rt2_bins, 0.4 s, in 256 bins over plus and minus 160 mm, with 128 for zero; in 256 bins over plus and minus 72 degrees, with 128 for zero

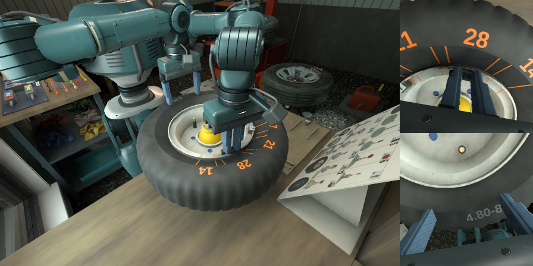R 313 67 235, 0 0 -100, 0 -100 0, 90. L 564 46 223, 0 0 -100, -18 -98 0, 14. Base. Camera 780 -166 526, -64 39 -66, 56 83 -6

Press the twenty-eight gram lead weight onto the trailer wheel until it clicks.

0 128 128 123 128 128 127 45 128 128 122 128 128 128 233 128 128 128
